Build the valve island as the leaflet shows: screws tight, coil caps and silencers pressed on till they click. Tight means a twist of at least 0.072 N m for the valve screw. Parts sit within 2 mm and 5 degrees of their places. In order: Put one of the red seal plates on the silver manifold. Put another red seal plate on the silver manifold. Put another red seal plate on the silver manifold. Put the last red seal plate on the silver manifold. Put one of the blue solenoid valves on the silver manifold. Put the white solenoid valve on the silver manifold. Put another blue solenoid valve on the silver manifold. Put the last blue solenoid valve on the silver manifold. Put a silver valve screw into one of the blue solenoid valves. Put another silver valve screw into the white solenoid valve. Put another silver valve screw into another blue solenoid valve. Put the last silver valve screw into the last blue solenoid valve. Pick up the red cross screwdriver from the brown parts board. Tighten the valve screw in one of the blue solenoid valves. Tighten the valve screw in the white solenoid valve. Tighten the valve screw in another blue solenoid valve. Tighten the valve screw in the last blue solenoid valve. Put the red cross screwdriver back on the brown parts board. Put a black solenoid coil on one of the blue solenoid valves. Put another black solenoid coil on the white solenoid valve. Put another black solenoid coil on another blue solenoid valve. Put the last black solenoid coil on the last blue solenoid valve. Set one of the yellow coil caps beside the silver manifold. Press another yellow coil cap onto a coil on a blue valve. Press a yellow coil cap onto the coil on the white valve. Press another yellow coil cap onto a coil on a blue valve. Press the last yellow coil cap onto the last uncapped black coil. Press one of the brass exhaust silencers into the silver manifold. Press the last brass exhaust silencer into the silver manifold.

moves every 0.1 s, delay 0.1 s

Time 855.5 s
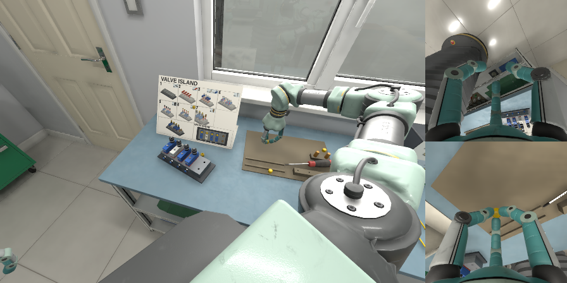C546 R561638385500600500518500402011t500487646i512507646m488507646e603558332 L386609257500600499407500536042t500528646i525486647m475485647e363556191 E462546

R443486471e485501515
R442486475500499500500e478500520
R440486480500498500500
R439486485
R438487491
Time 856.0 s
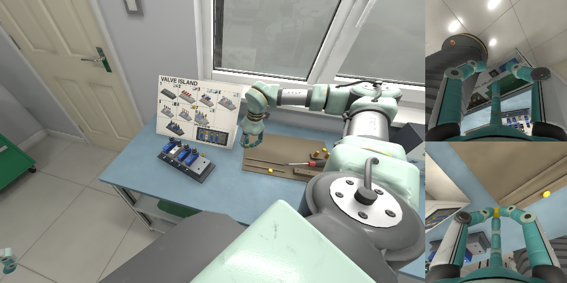C546 R535632373500600501520501402011t500487646i512507646m488507646e597558338 L386609257500600499407500536042t500528646i525486647m475485647e363556191 E462546

R438488496499499501500
R438489502t500503499i495497498
R437490506500498500500t500503499
R514501498500500500500t500500503i501501503m498501504
Ri500500503
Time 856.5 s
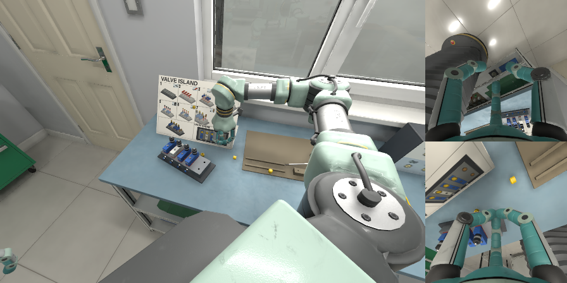C546 R507628373500600500522500402000t500492645i507504644m493504643e576560350 L386609257500600499407500536042t500528646i525486647m475485647e364556191 E462546

Rt500502501i499500502m500500502
R507498497t500505499i496498500m504498500
Rt500504500
Rt500502499i498498499
Rt500505497i493496496m506497497
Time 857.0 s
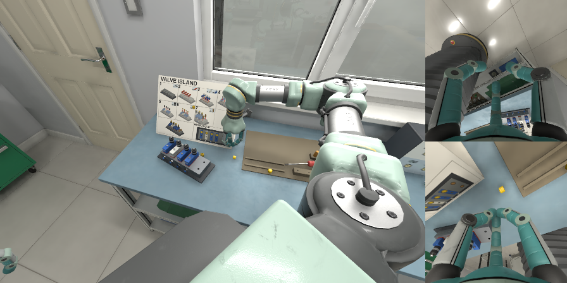C546 R518629372500600500521500402000t500493648i507504648m493504647e584560346 L386609257500600499407500536042t500528646i525486647m475485647e363556191 E462546

R501499499501498500500t500506497i492495496m506496496
R503502498501491500500t500499499i499499498m500500498
R504506499500482500500t500489499i509505499m491505499
R504510499500472500500t500484500i514508500m487508500
R504513500500465500500t500486500i513507500m488507501
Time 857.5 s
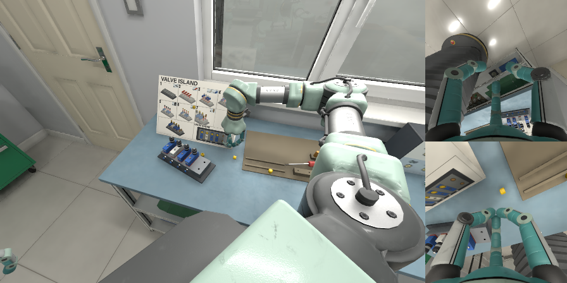C546 R519631372500600500535500406008t500487646i510506646m489506646e584560346 L386609257500600499407500536042t500528646i525486647m475485647e364556191 E462546

R505515499501460499500
R506515499501459500500
R506515499500459500500
R506514499500460500500
R505514500500460500500
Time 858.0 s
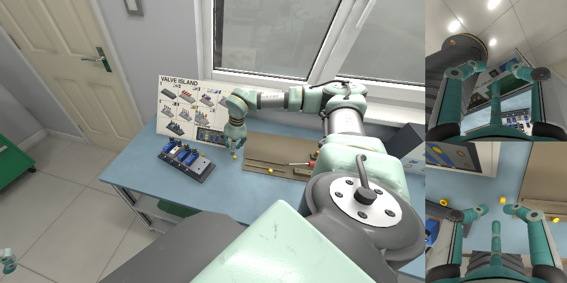C546 R522638372500600500583500444031t500476647i520512646m480512647e585561345 L386609257500600499407500536042t500528646i525486647m475485647e364556191 E462546

R505514500501464500500
R505516500501476500500
R506516499500488500500
R504510499
R502503499500499500500
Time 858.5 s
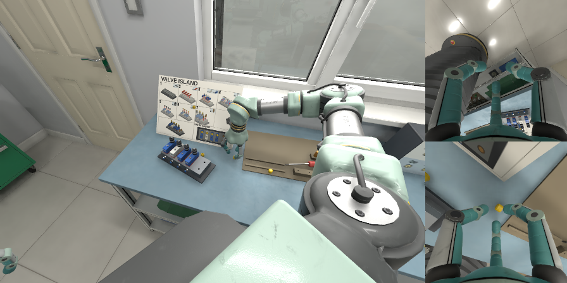C546 R524645372500600500598500481031t500476647i521512646m479512647e585563345 L386609257500600499407500536042t500528646i525486647m475485647e364556191 E462546

hold
hold
hold
R499506499500501500500e495499503
R498514500e492504504
R498517500500501500500e491507504
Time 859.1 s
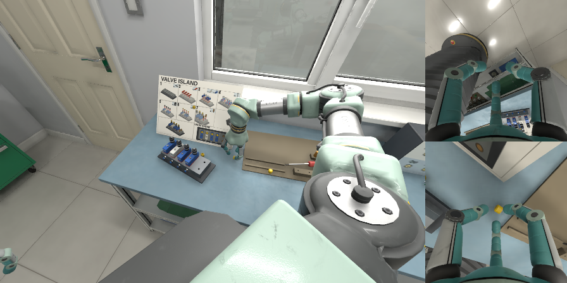C546 R524648372500600500598500482031t500476647i521512646m479512647e585563345 L386609257500600499407500536042t500528646i525486647m475485647e364556191 E462546

R500514500e493507503
R500508499
hold
hold
hold
Rt500504500i497498500m504497500
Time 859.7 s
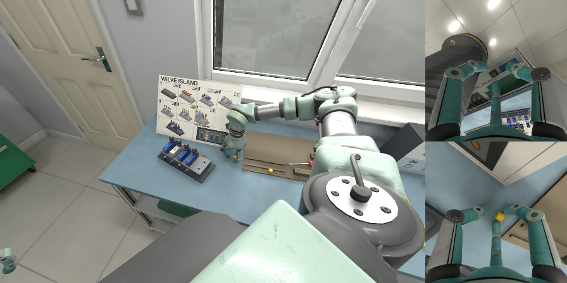C546 R524653373500600500598500481031t500476647i521512646m479512647e583565346 L386609257500600499407500536042t500528646i525486647m475485647e364556191 E462546

Rt500505500i496498500m505497499
Rt500505500m505497499
Rt500505500i496498500m505497500
Rt500505500i496498500m504498500
Rt500505500i496498500m504498500
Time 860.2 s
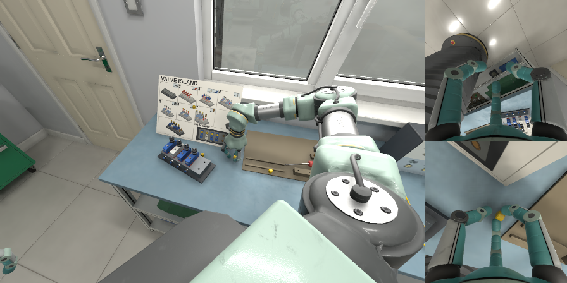C546 R524653373500600500598500481019t500483647i516509647m485508647e583565346 L386609257500600499407500536042t500528646i525486647m475485647e364556191 E462546

Rt500505500i500501500m500500499
Rt500505500i500501500
Rt500505500m500501500
Rt500505500
Rt500505500
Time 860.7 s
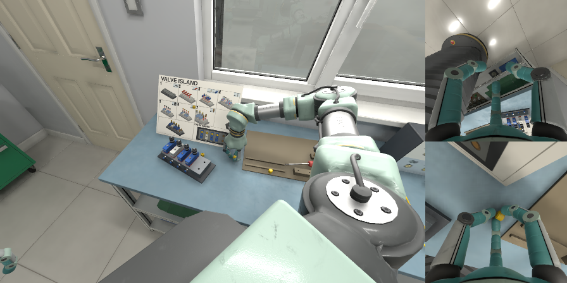C546 R524653373500600500598500481014t500491647i516510647m485508647e583565346 L386609257500600499407500536042t500528646i525486647m475485647e364556191 E462546

Rt500501499i497498499m502499499
Rt500503498i493496497m506496497
Rt500504496i490494495m509495495
Ri491495496
Rt500504498
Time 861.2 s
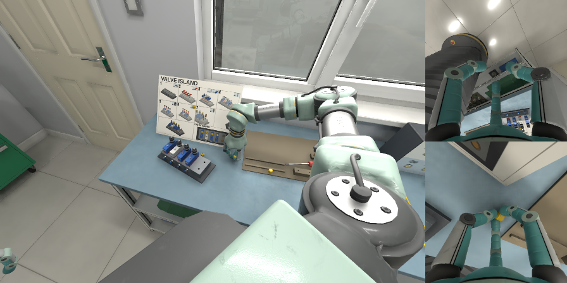C546 R524653373500600500598500481009t500494645i515508646m486507646e583565346 L386609257500600499407500536042t500528646i525486647m475485647e364556191 E462546

Ri492497497m508497497
hold
Ri492497496
hold
R500497499
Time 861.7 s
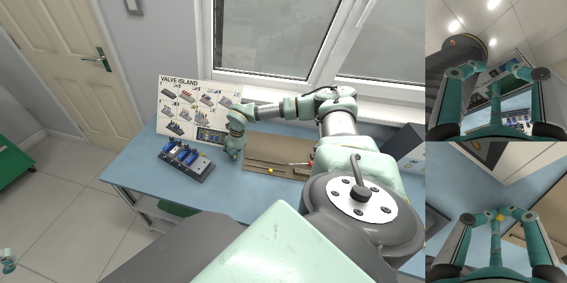C546 R524653373500600500598500481009t500494645i514507646m486507646e583565346 L386609257500600499407500536042t500528646i525486647m475485647e364556191 E462546

R501488499
R502478499
R505475501501500503500
R508480503502500507500
R514489506503501513500
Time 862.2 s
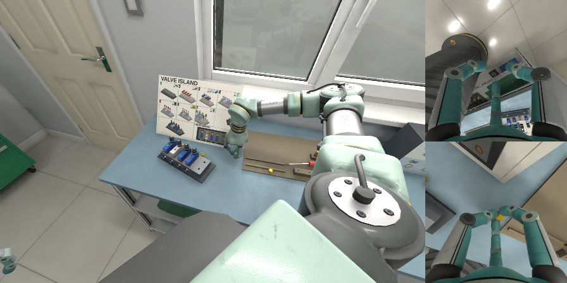C546 R525646373498600501598502481009t500494645i514507646m486507646e585563345 L386609257500600499407500536042t500528646i525486647m475485647e364556191 E462546

R518494508503501517500
R521498509504501520500
R522498510505500521500
R522499510505500521500
R522499510505501520500
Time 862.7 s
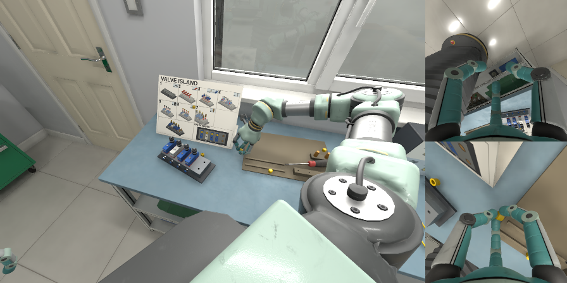C546 R531644377474596506594527481009t500494645i514507646m486507646e599560335 L386609257500600499407500536042t500528646i525486647m475485647e363556191 E462546

R521499510504501520500
R521499510504501520500i492498497m508497496
R521499510504501520500
R520500510505501519500
R519500509504500519500
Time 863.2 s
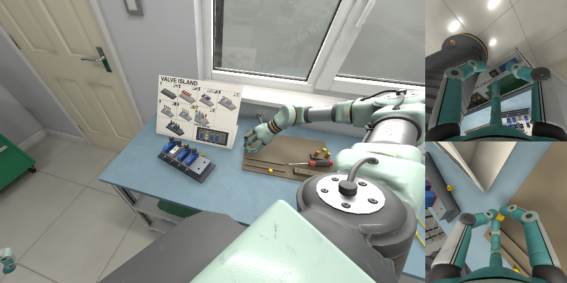C546 R540644383443581512579558483008t500494645i514508646m486507646e608558327 L386609257500600499407500536042t500528646i525486647m475485647e363556191 E462546

R519500509504500518500t500502499i493498497m507498497
R519499509504500519500
R519499510505501520500
R519499511505501521500
R520500511505501521500
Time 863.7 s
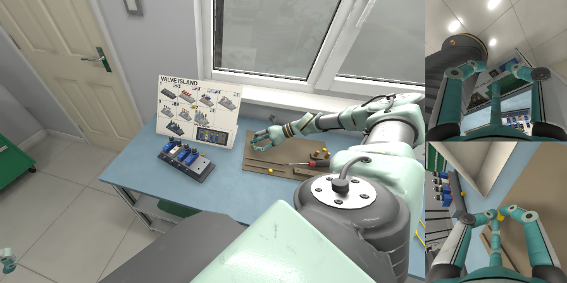C546 R548645387424563516561578486009t500494645i514508646m486507646e608560327 L386609257500600499407500536042t500528646i525486647m475485647e363556191 E462546

R517500510505500519500t500501499i495499497m506498497
R514501508505500516500i494499497m507498497
R509504505504500512500i495499498m506498497
R505509502
R502510500t500501500
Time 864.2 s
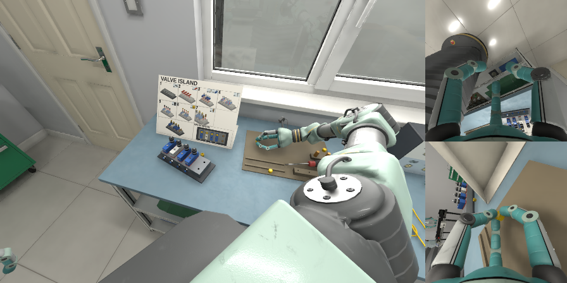C546 R555646392409537520536593491009t500494645i514508646m486507646e601571332 L386609257500600499407500536042t500528646i525486647m475485647e363556191 E462546

hold
hold
R500499499
hold
hold
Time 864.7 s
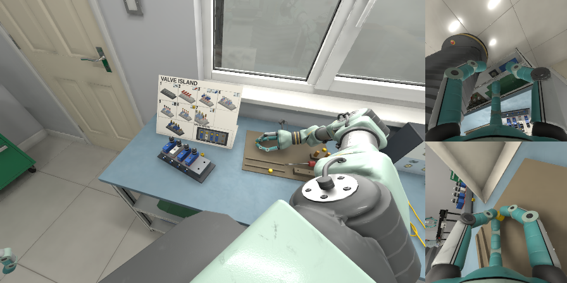C546 R556648392409536521535593492009t500494646i514508646m486507646e598575333 L386609257500600499407500536042t500528646i525486647m475485647e363556191 E462546

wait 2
R499500498
R499501499
R500502499
R500502499
R500502498
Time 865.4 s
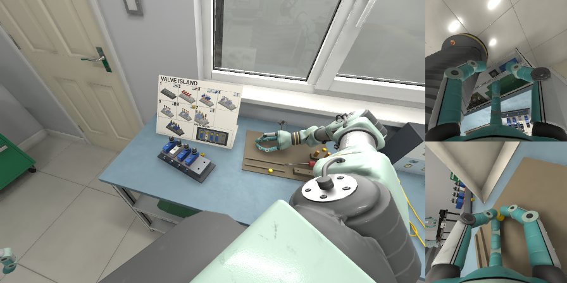C546 R556649392409536520535593492009t500494646i514508646m486507646e598576333 L386609257500600499407500536042t500528646i525486647m475485647e363556191 E462546

hold
Rm507499497
R500499499t500502499i493499498m507498497
Rt500503498i493499497m508498496
Rt500502499i493500498m507498497
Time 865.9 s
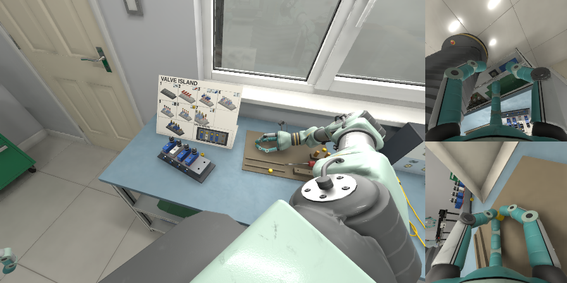C546 R556650392409536521535593492009t500494646i514507646m486507646e597577333 L386609257500600499407500536042t500528646i525486647m475485647e363556191 E462546

Ri493499497m508498496
Rt500502499i494499498m506498498
Rt500501499i498500499m502499499
R500498499t500499500i501501500m499501500
R500497499t500498500i502501500m498501500
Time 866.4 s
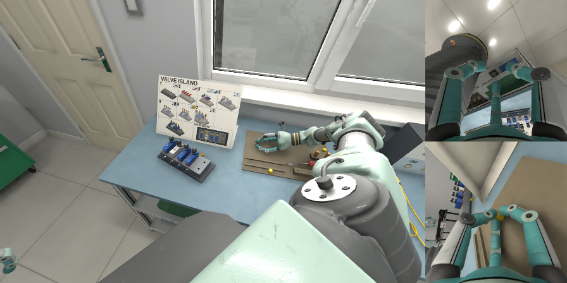C546 R556650392409536520536593492009t500493645i515506646m486507646e597577333 L386609257500600499407500536042t500528646i525486647m475485647e363556191 E462546

R501497499t500497500i503502500m497502500
R507497497t500496500i504503500m497503500
R513497495t500487500i508506500m493505500
R517495494t500488501i508506501m493506501
R516494495499500499500t500491501i507507501m493506501
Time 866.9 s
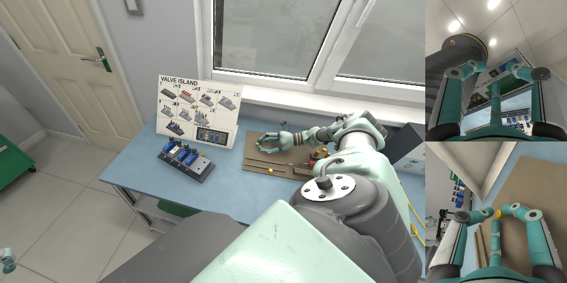C546 R559649391409536521535593492024t500484646i520510646m480510646e598577333 L386609257500600499407500536042t500528646i525486647m475485647e363556191 E462546

R512494496497501496500t500496501i505506501m495505501
R506494498495502492500m498502500
R501493498493503488500m502498500
R500492498491503486500i500501500m505497500
R500491498491503485500i496497500
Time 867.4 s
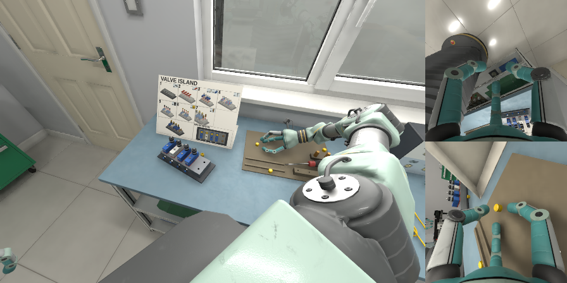C546 R562648390414547520545588484038t500477647i526516647m476514647e602570331 L386609257500600499407500536042t500528646i525486647m475485647e363556191 E462546

R500492499491503485500i494496500
R499491500491504484500
R498491500491505484500
R497491500491505484500
R497492499492505484500i499499500
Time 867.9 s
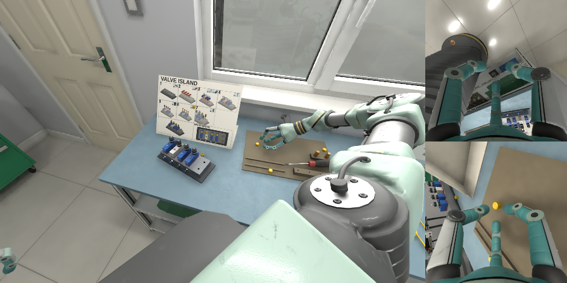C546 R563645390430569516563571469030t500477647i521512647m480512647e608560327 L386609257500600499407500536042t500528646i525486647m475485647e363556191 E462546

R496493500492505484500
R497493500492506484500
R496495500492506484500
R496495500493506484500
R495496500493506484500
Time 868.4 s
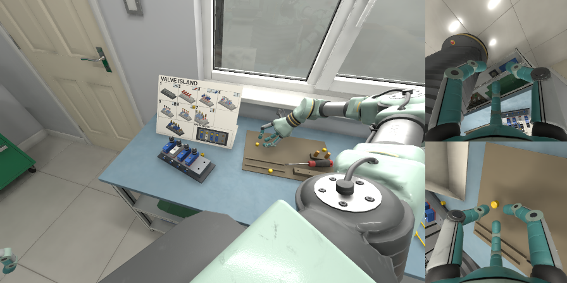C546 R562643391451586511575549456030t500477647i520512647m480512647e609557326 L386609257500600499407500536042t500528646i525486647m475485647e363556191 E462546

R495496500493507483500
R494497500493507483500
R494498501494507483500
R493498501495506483500
R493499501495506483500e482504518
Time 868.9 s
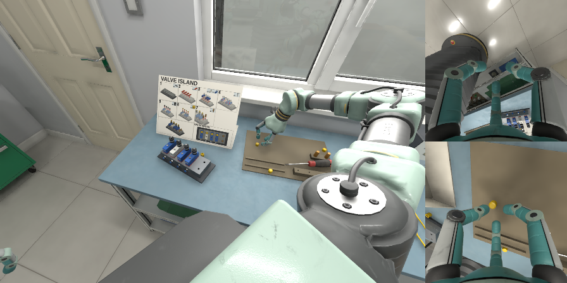C546 R560643391475597505580524444030t500477647i520511647m480512647e606558330 L386609257500600499407500536042t500528646i525486647m475485647e363556191 E462546

R493499501495507483500e479503519
R493498501496506484500
R490499501497505488500
R487500501499503493500
R490500501
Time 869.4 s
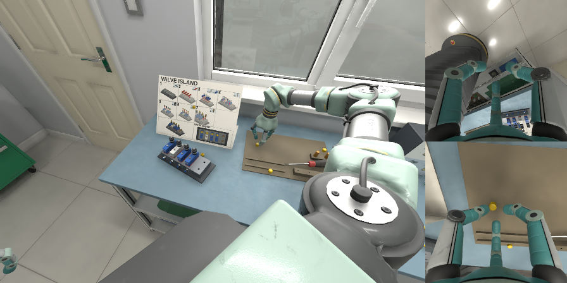C546 R557643392498600500577502436030t500477647i520511647m480512647e597560337 L386609257500600499407500536042t500528646i525486647m475485647e364556191 E462546

R495499500500500499500
hold
hold
hold
R500508498500503500500
R501516498500505500500
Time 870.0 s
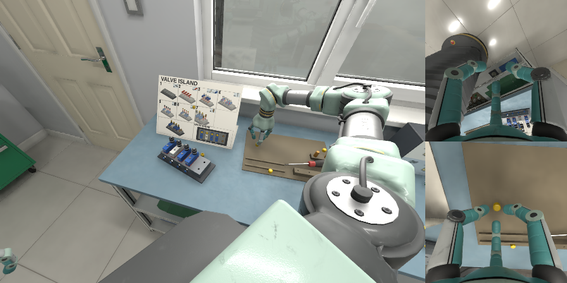C546 R555644392500600500577500436030t500477647i520511647m480512647e595561339 L386609257500600499407500536042t500528646i525486647m475485647e363556191 E462546

R501519498
R501515499500502500500
R500508498
R500503498
hold
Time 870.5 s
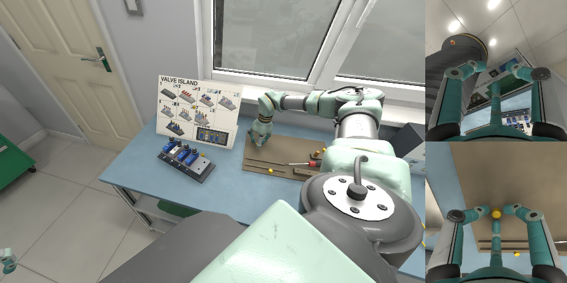C546 R555651392500600500574500432030t500477647i520511647m480512647e593563340 L386609257500600499407500536042t500528646i525486647m475485647e363556191 E462546

hold
Rt500505500i496498500m504498500
Rm504497500
Rt500505500i495497500m504497500
Rt500505500i495497500m505497500
Rt500505500i495497500m505497500
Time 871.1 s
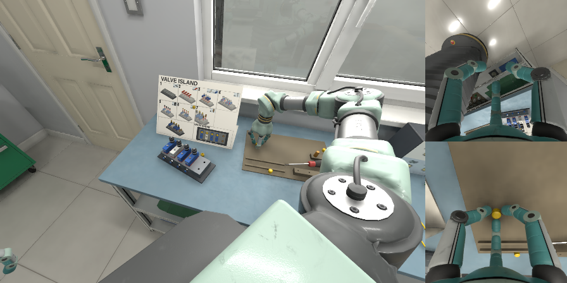C546 R555651392500600500574500432022t500482647i517510647m483510647e593563340 L386609257500600499407500536042t500528646i525486647m475485647e363556191 E462546

Rt500505500i495497500m505497500
Rt500501499i499499499m501499499
Rt500504498i495497497m505497497
Rt500507496i490494494m509495494
Rt500509495i488493493m512494493
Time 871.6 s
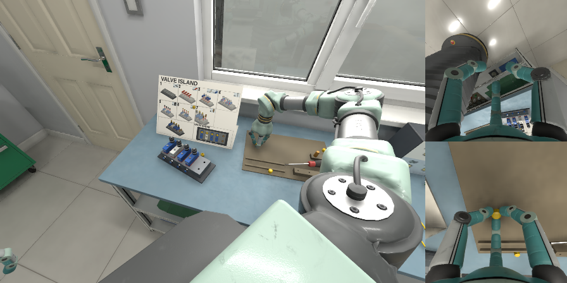C546 R555651392500600500574500432014t500486647i513508647m486508647e593563340 L386609257500600499407500536042t500528646i525486647m475485647e364556191 E462546

Rt500509496m511494494
hold
R500496498i489494494
R499485497t500508496
R496473494500501500500
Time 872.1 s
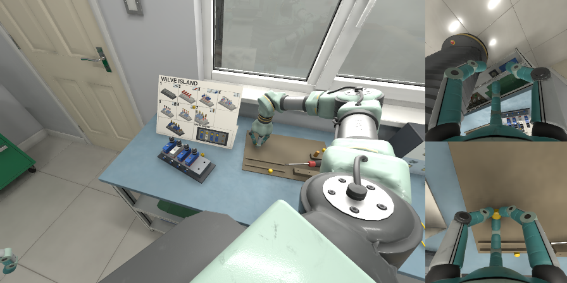C546 R555651392500600500574500432011t500487646i512507646m487507646e593563340 L386609257500600499407500536042t500528646i525486647m475485647e363556191 E462546

R485468481500503500500
R473470467500506500500
R463474456500507500500
R459476455500508500500
R453478462500508500500
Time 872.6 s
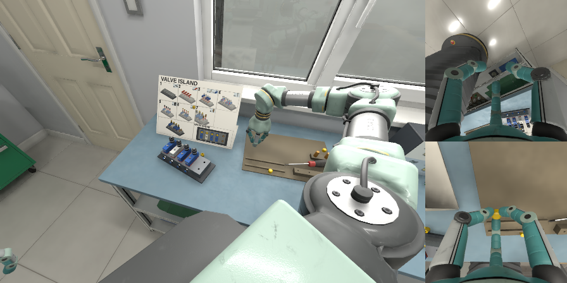C546 R547639382500600500569500428011t500487646i512507646m487507646e597559337 L386609257500600499407500536042t500528646i525486647m475485647e363556191 E462546

R447480471499508500500
R440483484499508500500e464500526
R438486495499508500500
R436488504500508500500
R437489509500508500500
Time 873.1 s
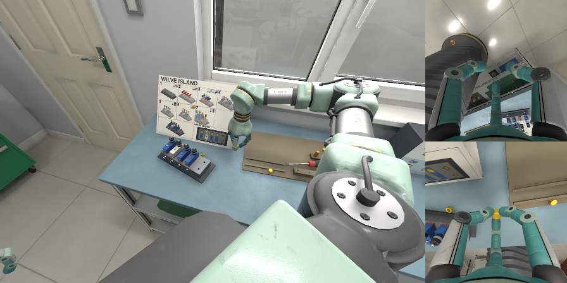C546 R523631371500600500560500420011t500487646i512507646m487507646e587559345 L386609257500600499407500536042t500528646i525486647m475485647e363556191 E462546

R437489510500508501500
R437489510500508501500
R437489510500508501500
R437489511500507500500
R437489511501507500500
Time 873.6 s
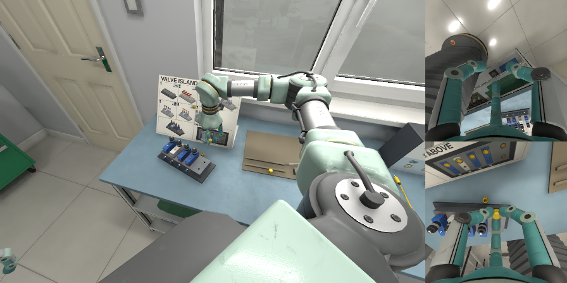C546 R494627375500600499549500413011t500487646i512507646m487507646e561560355 L386609257500600499407500536042t500528646i525486647m475485647e364556191 E462546

R437490510501508500500
R437490510501508500500
R439490510500508500500
R448493509500506501500
R459498507501505501500
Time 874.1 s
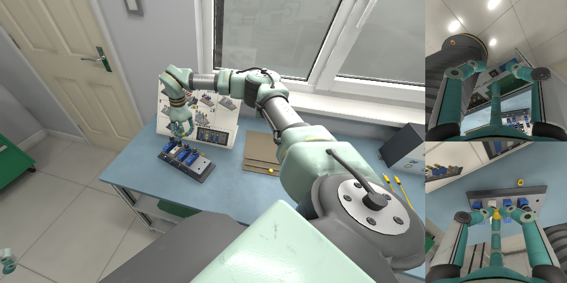C546 R465623380501600499538499407011t500487646i512507646m487507646e531558357 L387609257500600499407500536042t500528646i525486647m475485647e364555191 E462546

R477506504
R490512501
R499511500
hold
hold
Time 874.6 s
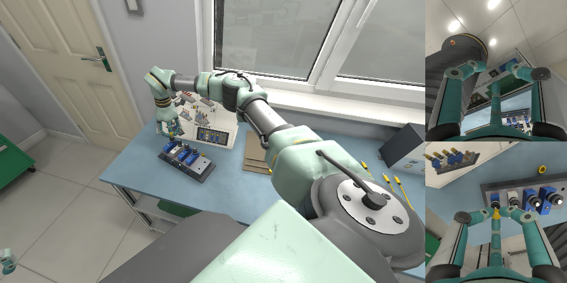C546 R454626382500600500534500406011t500487646i512507646m487507646e519560354 L387609257500600499407500536042t500528646i525486647m475485647e364555190 E462546

Ri489493494m511495495
R502499499
hold
hold
hold
